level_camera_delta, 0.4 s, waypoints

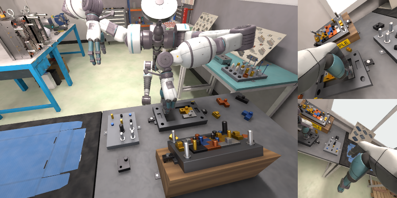R -270 288 720, 0 100 0, 0 0 -100, 119, tips 21 -14 152, 30 130 154, 6 130 155. L 91 507 517, 0 100 -3, -33 3 94, 0, tips 21 -42 153, 24 -71 155, 8 -50 84. Base. Camera 573, -1 64 77, 100 1 0

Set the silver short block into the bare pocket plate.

R500500500 L500502500500500500500t500494498i501506498m500500501 B500500500
